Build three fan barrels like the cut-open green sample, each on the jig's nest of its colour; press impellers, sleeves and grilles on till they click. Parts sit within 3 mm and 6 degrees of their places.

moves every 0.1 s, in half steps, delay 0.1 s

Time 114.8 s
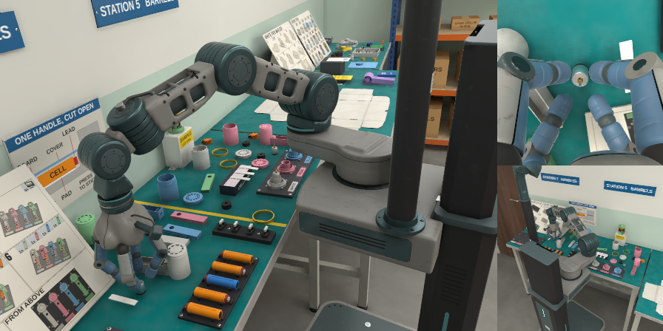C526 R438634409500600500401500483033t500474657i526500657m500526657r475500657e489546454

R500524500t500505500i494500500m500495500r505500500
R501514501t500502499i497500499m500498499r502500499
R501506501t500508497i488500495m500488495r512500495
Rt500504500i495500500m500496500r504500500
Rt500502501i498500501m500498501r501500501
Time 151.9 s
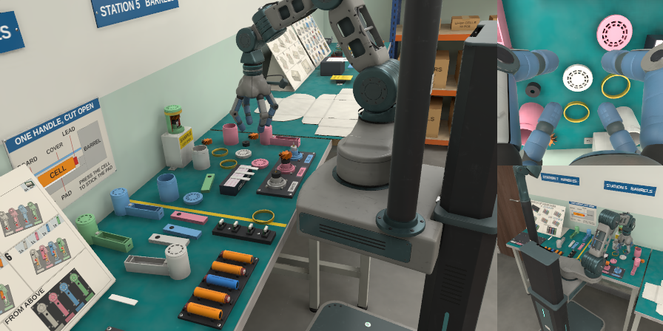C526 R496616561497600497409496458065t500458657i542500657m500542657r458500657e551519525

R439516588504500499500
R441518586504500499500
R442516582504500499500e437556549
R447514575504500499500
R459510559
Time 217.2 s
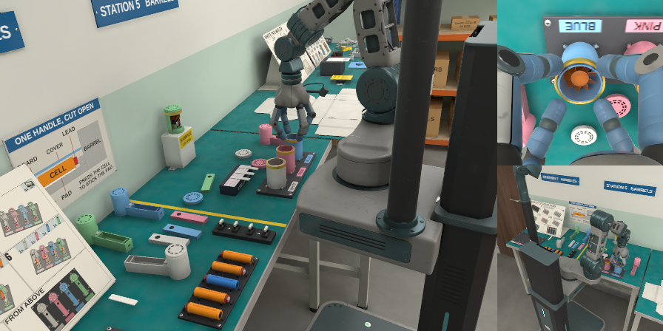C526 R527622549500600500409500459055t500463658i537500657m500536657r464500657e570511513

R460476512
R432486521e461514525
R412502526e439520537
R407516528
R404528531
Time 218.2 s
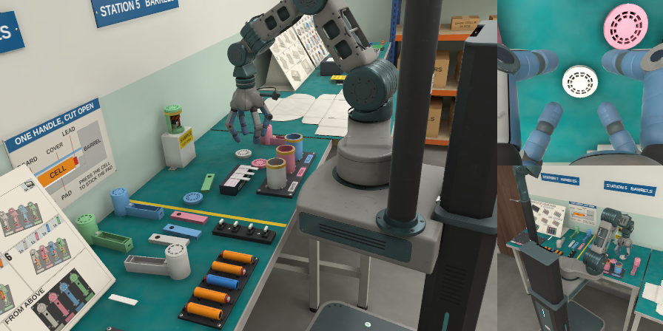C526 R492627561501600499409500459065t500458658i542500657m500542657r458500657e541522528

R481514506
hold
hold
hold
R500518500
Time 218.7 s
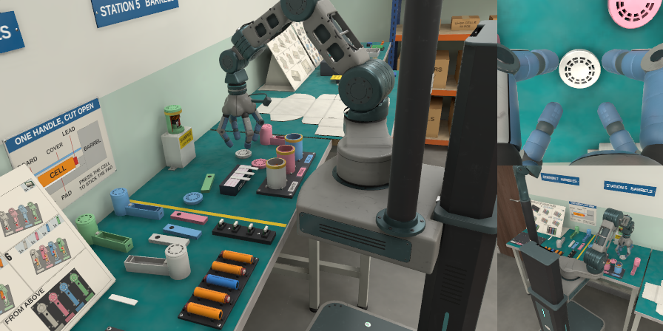C526 R486631563500600500409500459065t500458658i542500657m500542657r458500657e536525530

R501534501
R501542501
R500540500
R499532499
R500524500t500506500i494500500m500494500r506500500
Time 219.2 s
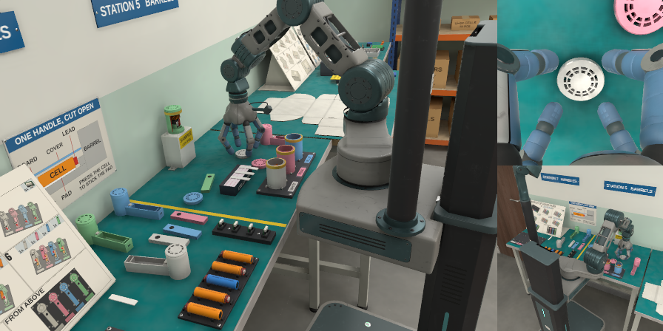C526 R487639563500600500409500459065t500458658i542500657m500542657r458500657e533528532

R500514500t500502499i497500499m500497499r503500499
R500506500t500509498i487500497m500487497r513500497
Rt500505500i495500500m500496500r505500500
Rt500503501i497500501m500497501r503500501
Rt500501500i497500500m500498500r503500500
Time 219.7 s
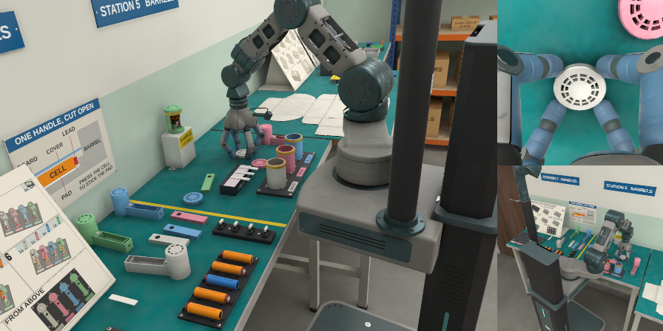C526 R486642563500600500409500459051t500465657i535500656m500535656r465500656e531529533

Rt500508496i485500494m500484494r515500494
R501498499t500516493i474500488m500474488r526500488
R503478494t500518493i472500487m500472487r528500487
R506454486t500516494
R516436461m500474488
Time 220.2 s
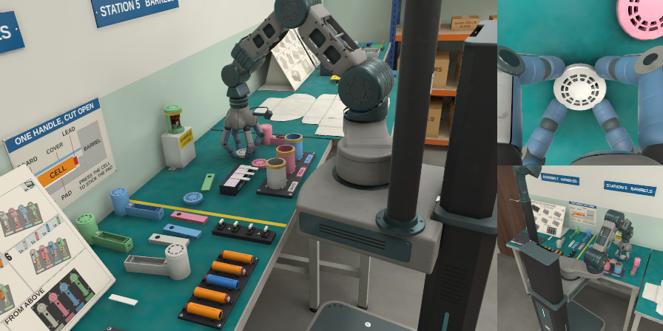C526 R487640562500600500409500459048t500466656i533500656m500533656r467500656e532528532

R528428436
R538432417
R542442410
R544452403
R546462399
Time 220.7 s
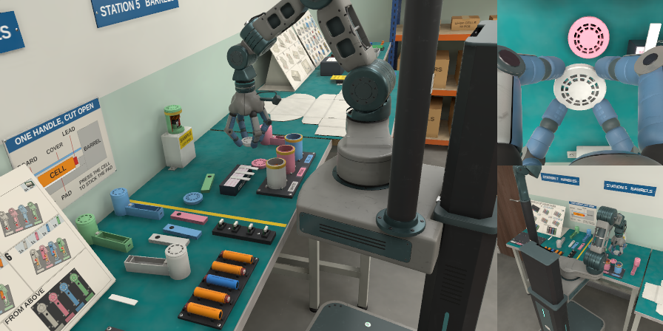C526 R494624546499600501409500459047t500466656i533500656m500533656r467500656e547516519

R549472396
R549482396
R549492399
R546502404499498499500
R535512425
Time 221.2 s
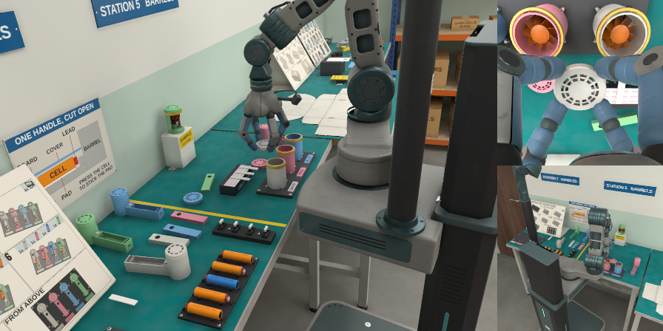C526 R506617519499600501409500459047t500466656i533500656m500533656r467500656e564510508

R525516447e515502489
R513512472
hold
hold
hold
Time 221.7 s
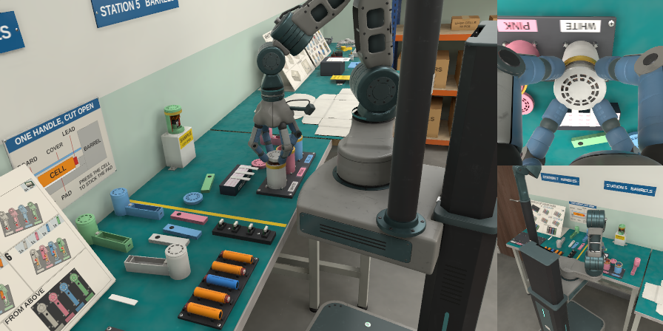C526 R512619507500600501409500458047t500466656i533500656m500533656r467500656e569510506

R500508500
R497516500
R497520500
R500520500
R501518499
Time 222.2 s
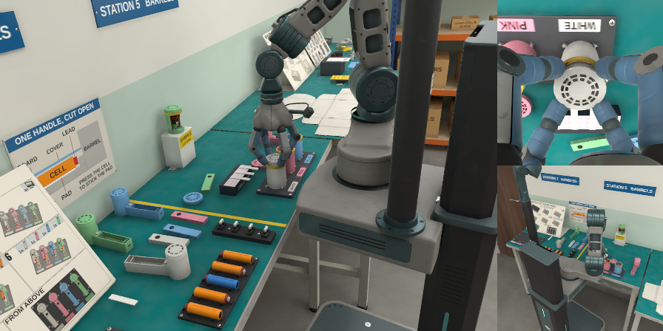C526 R512622507500600500409500458047t500466656i533500656m500533656r467500656e566510506

R500518500
R501522501
R501522501e487508495
R501522501
hold
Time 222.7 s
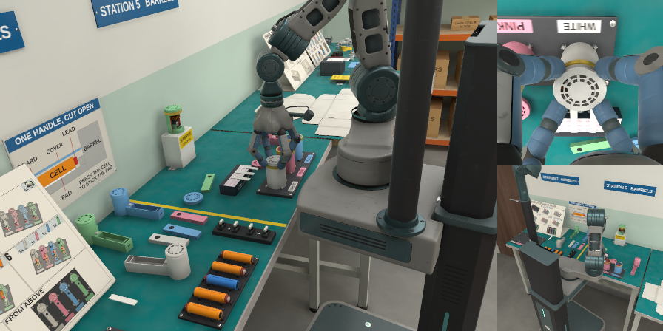C526 R511624507500600500409500458047t500466656i533500656m500532656r467500656e565510506

hold
R501512501t500508497i486500495m500487495r514500495
R503504500t500501500i499500500m500501500r499500500
R501504501t500498500i502500500m500502500r498500500
Rt500496500i504500500m500504500r496500500
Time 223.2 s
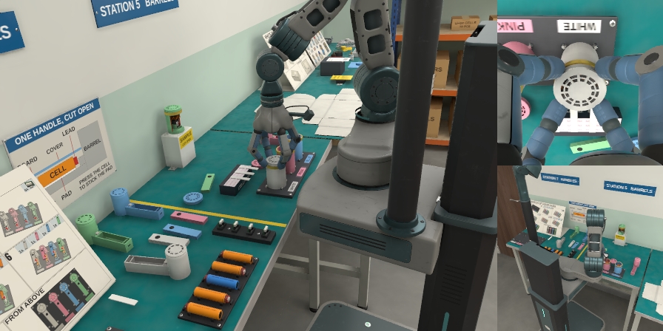C526 R512623507500600500409500458049t500466656i534500656m500534656r466500656e566511505

R500504500t500496500r497500500
R500498500
R499480499i503500500m500503500r497500500
R490462498t500498501i503500501m500504501r497500501
R464456493t500497501i504500501r496500501
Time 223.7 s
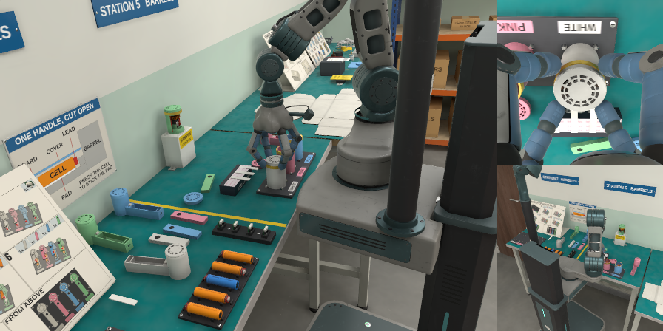C526 R512622507500600500409500458057t500461656i538500656m500538656r462500656e566510505

R431460487t500497501m500503501
R406476480i502500501m500502501
R391494478
R386514476
R388526478
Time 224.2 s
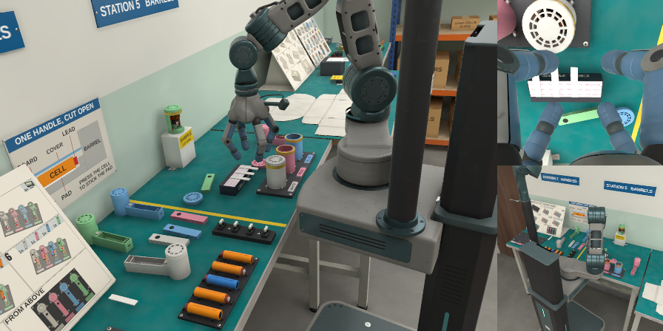C526 R493614503500600500409500458064t500458657i542500657m500542657r458500657e554512506

R391536478
R395544479
R400550480e402544487
R409550480e413548485
R429542484
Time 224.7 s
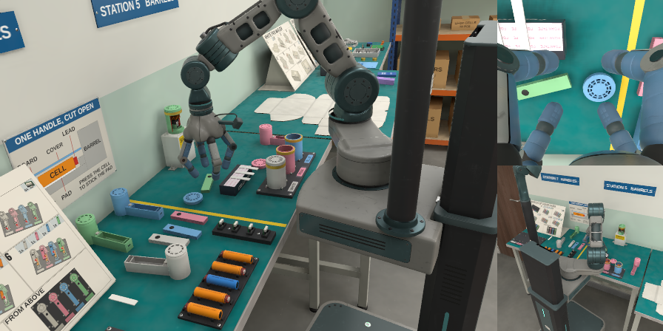C526 R465624498501600500409501458065t500458657i542500657m500542657r458500657e525520504

R450532489
R476518495
R493506498
hold
hold
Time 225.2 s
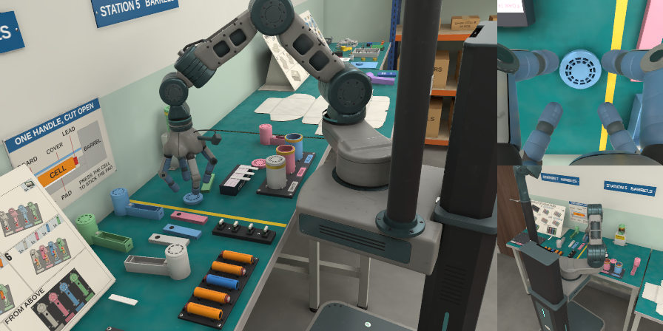C526 R453631495500600500409500458065t500458657i542500657m500542657r458500657e513527502

R500518500
R500534500
R500542500500502500500
R500540500
R500532500
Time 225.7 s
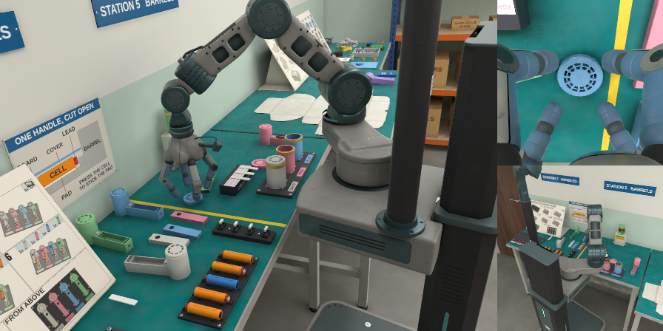C526 R453637495500600500409500458065t500458657i542500657m500542657r458500657e511529501

R500524500t500505500i494500500m500494500r505500500
R500514500t500501500i497500500m500497500r502500500
Rt500507498i487500497m500488497r512500497
Rt500504500i495500500m500495500r504500500
Rt500503501r503500501
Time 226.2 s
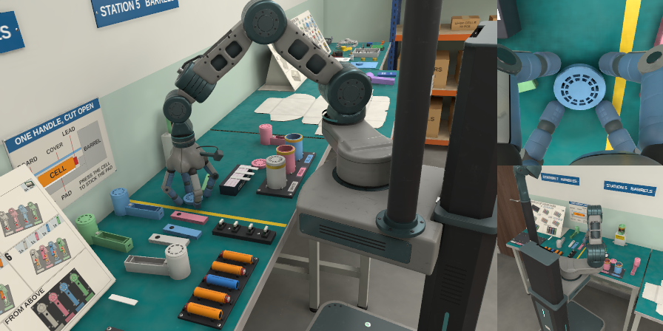C526 R453642495500600500409500459057t500461657i538500657m500538657r462500657e509531501

Rt500497501i501500501m500502501r498500501
R500502500t500505498i489500496m500489496r511500496
R501498501t500513495i477500491m500478491r522500491
R504480504t500519493i471500487m500471487r529500487
R511456509t500516494i472500487m500473488
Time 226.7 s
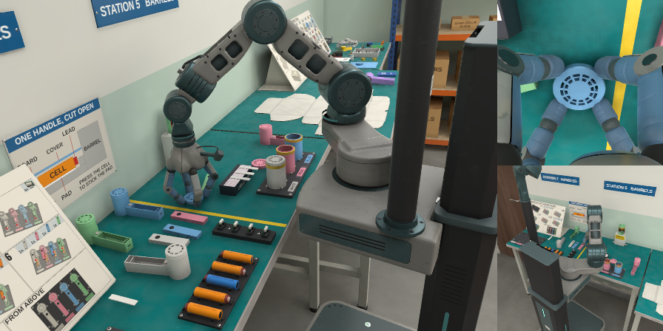C526 R454642495500600500409500459048t500465656i533500657m500533656r466500656e509531501

R533438521
R554432535
R570436547
R578446553
R584458556
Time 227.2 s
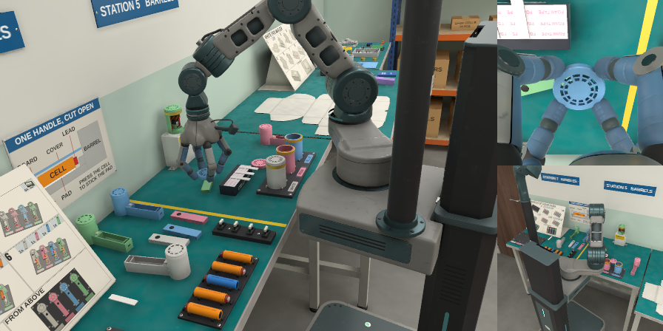C526 R464627502499600500409499459047t500466656i533500657m500532656r466500656e524522505

R586464559
R588472561
R588478564
R588484564
R586488565
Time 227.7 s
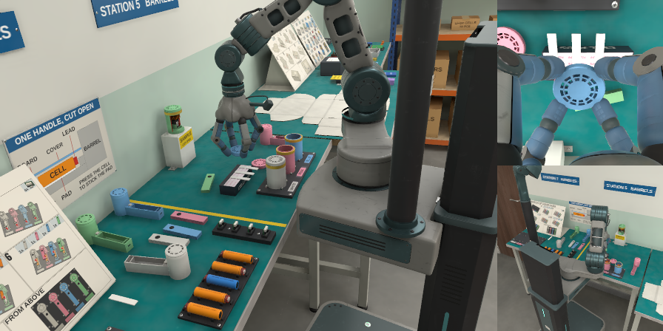C526 R489618519499600500409499459047t500466656i533500657m500532656r466500656e547514510

R587494566
R587498566
R587500566
R585502566
R582506566
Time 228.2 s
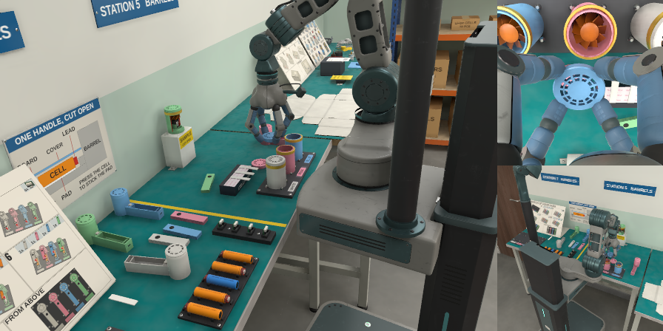C526 R512617537499600500409499459047t500466656i533500657m500532656r466500656e565511511

R575508562
R557510548
R539512534
R519508518
R507502505500500500500
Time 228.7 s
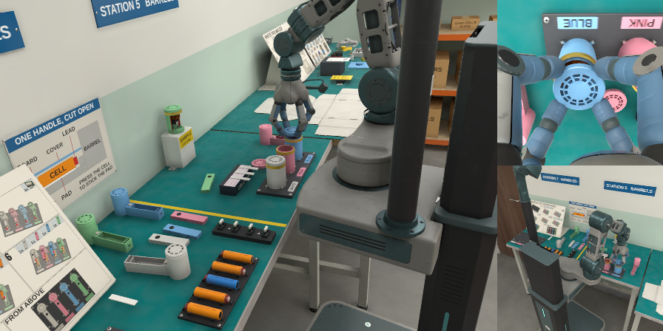C526 R527619549500600500409500459047t500466656i533500657m500532656r466500656e572511512

hold
hold
R497508500
R496518498
R499522499
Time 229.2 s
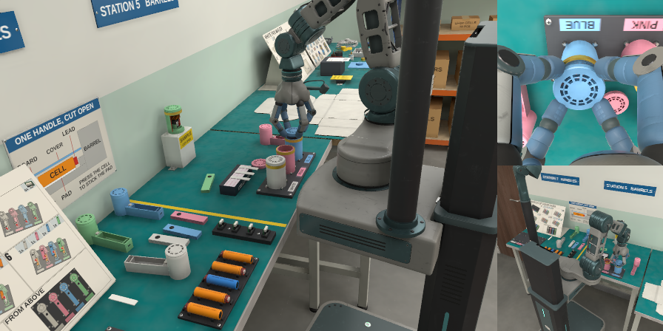C526 R527620549500600500409500459047t500466656i533500657m500532656r466500656e572512512

R500518500e494506508
R500516500e500510506
R500518500e497510506
R500522500e493508507
R500524500e487502509
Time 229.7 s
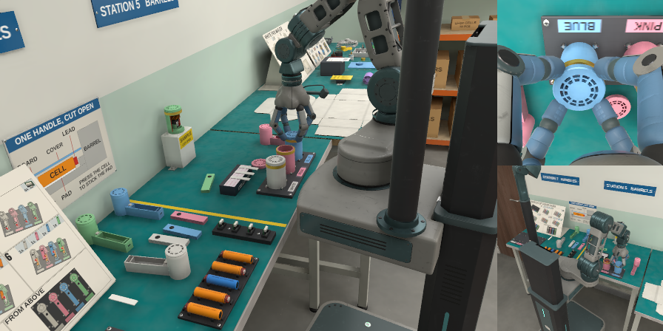C526 R527623549499600500409500459047t500466656i532500656m500532656r466500656e571513514

Re487502509
hold
hold
R501512499t500512496i479500492m500480492r520500492
R501504499t500504499i493500498m500493498r507500498
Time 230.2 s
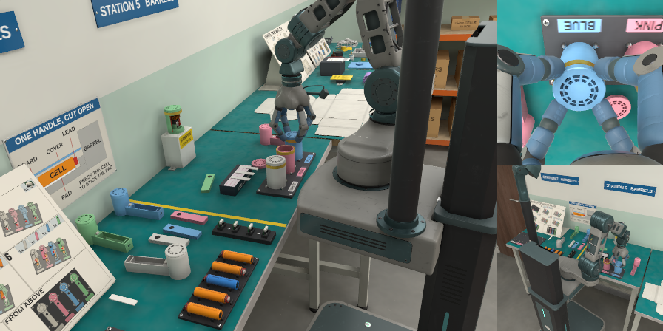C526 R527623549499600500409499459047t500466656i533500656m500532656r466500656e570513514

Rt500499500i501500500m500501500r499500500
Rt500497500i503500500m500503500r497500500
R500504500t500496500i504500500m500504500r496500500
R500500500
R500482500
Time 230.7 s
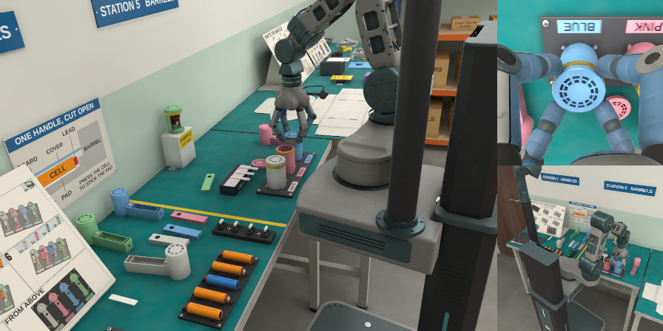C526 R527624549500600500409500459055t500462656i536500656m500536656r463500656e570513514

R496468498t500498500i504500500m500504500r497500500
R478462496t500498501i504500501m500505501r497500501
R455464492t500497501i504500501r497500501
R430474485t500498501
R413488482
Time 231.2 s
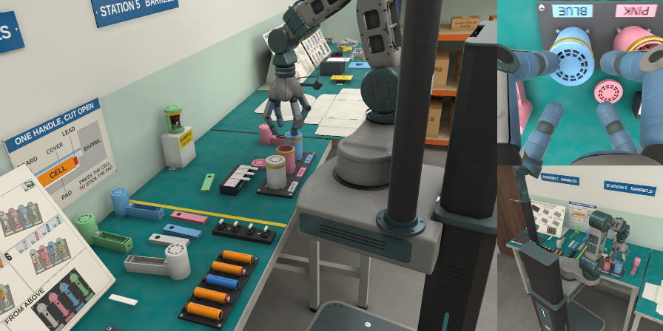C526 R523616548500600500409500459062t500459657i540500657m500541657r459500657e571512512

R410512479i501500500m500501500r499500500
R419534479
R443554482i501500500
R464564487e448526517
R483560494
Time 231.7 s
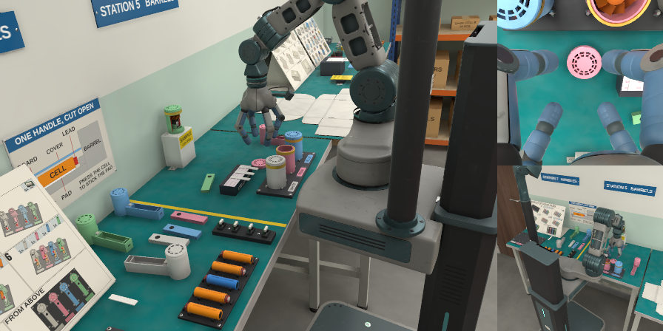C526 R501623543500600500409500459065t500458657i542500657m500542657r458500657e555514517

R494544497
R501524499
hold
hold
R500500500
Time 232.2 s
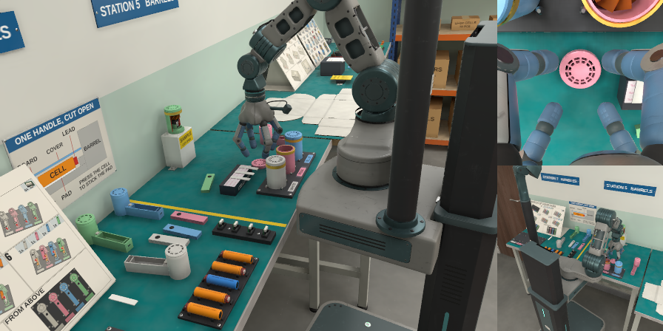C526 R500631542500600500409500459065t500458657i542500657m500542657r458500657e549518519

R500504500
R500518500
R500532500
R499540501
R500540500
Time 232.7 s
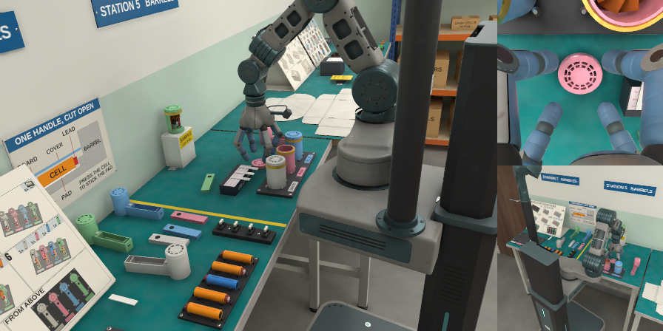C526 R500635543500600500409500459065t500458657i542500657m500542657r458500657e547519520

R500534500
R500524500t500505500i494500500m500495500r505500500
R500514500t500501500i497500500m500498500r502500500
Rt500507498i487500497m500488497r512500497
Rt500504500i495500500m500496500r504500500
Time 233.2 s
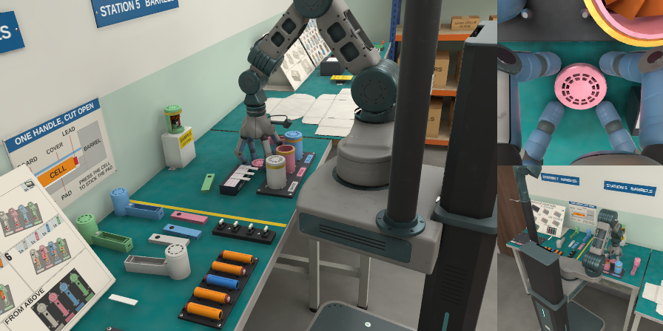C526 R500642543500600500409500459060t500461657i539500657m500539657r460500657e543522522

R500502500t500503501m500496501r504500501
Rt500499501i503500501m500503501r497500501
Rt500504498i490500497m500490497r510500497
R500500500t500512495i478500491m500479491r521500491
R500482497t500518493i470500487m500471487r529500487
R497458494t500516494i472500487m500473488
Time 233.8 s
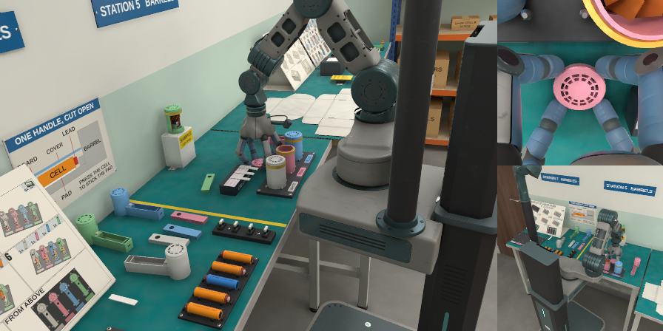C526 R500642543500600500409500459049t500465656i534500657m500533656r466500656e543522522

R496434484m500474488
R500422473
R514416465
R531420463
R554434464
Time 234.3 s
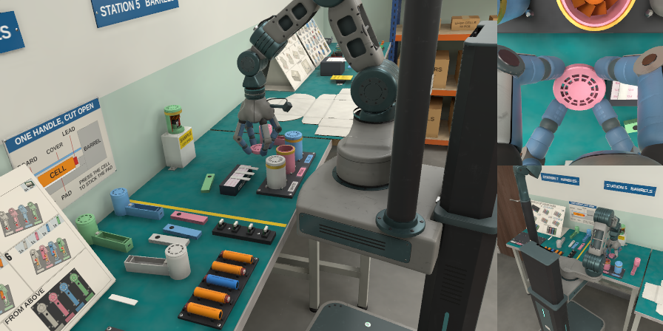C526 R501625537499600500409499459048t500466656i533500656m500533656r466500656e553515515

R571452468
R575478472
R565500476
R542520484
R522528491
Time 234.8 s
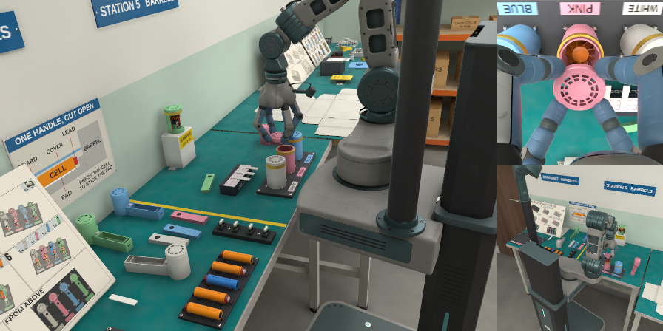C526 R517615529499600500409499459048t500466656i533500656m500533656r466500656e573510507

R507520496500500497500
hold
R500500500
hold
R500502500
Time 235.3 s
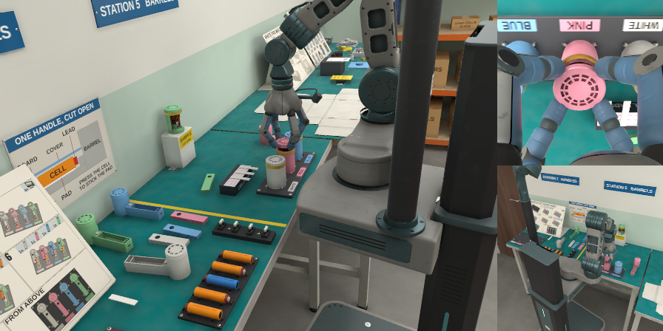C526 R520619528500600500409500459048t500466656i533500656m500533656r466500656e573510507

R500508500
R500516500
R500520500
R499520499
R500518500
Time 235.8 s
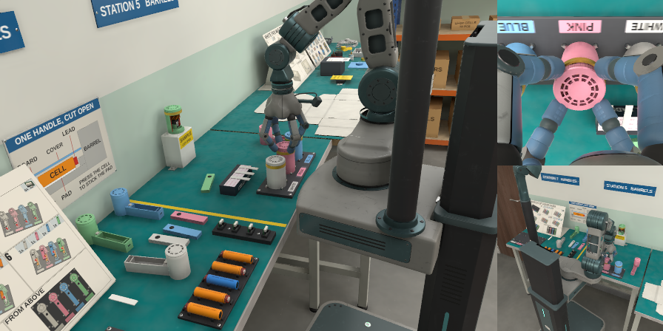C526 R520623528500600500409500459048t500466656i533500656m500533656r466500656e571510508

R500518500
R500522500
R500522500
R500522500
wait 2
R501512501t500508497i486500495m500487495r514500495
R501504501t500500501i500500501m500500501r500500501
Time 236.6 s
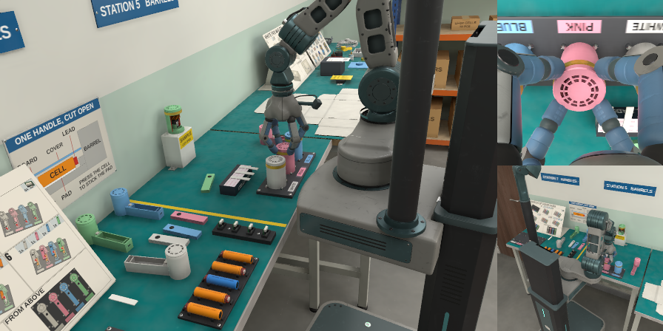C526 R519624528500600501409500459047t500466655i533500656m500532656r467500656e569511508

R500504500t500498500i502500500m500502500r498500500
Rt500496500i504500500m500504500r496500500
hold
R500498500
R500480500i503500500m500503500r498500500
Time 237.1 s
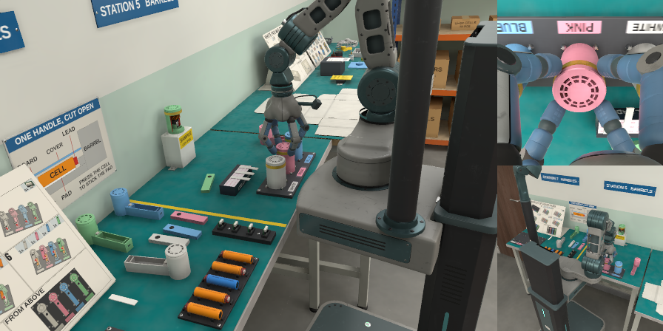C526 R519624528500600500409500459055t500462656i537500656m500536656r463500656e569511508

R503458500t500498501i504500501m500504501r497500501
R510438499t500497501i504500501m500504501r496500501
R519426497t500497501m500503501
R527426491t500498501m500502501
R535436487
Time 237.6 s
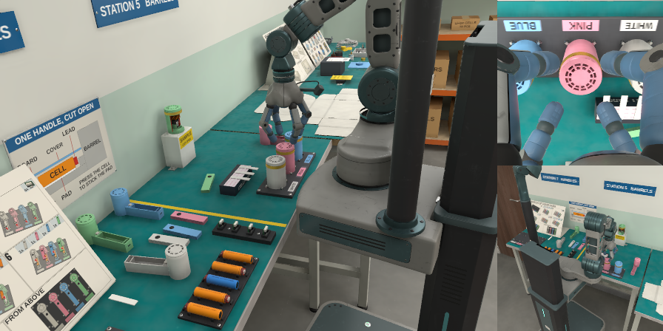C526 R521612528500600501409500459062t500459657i541500657m500541657r459500657e579510505

R529452487i501500500m500501500
R520468490m500501500
R509484495
hold
hold
